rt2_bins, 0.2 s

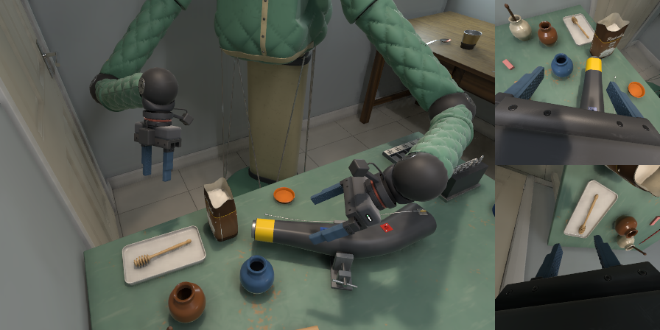R 753 -5 186, 45 7 -89, 10 99 14, 56. L 745 394 192, 25 -76 -60, -97 -22 -12, 110. Camera 1201 445 719, -69 -31 -65, -40 92 -2

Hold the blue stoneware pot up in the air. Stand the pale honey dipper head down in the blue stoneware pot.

0 141 145 114 124 139 101 134 148 121 115 123 135 122 0
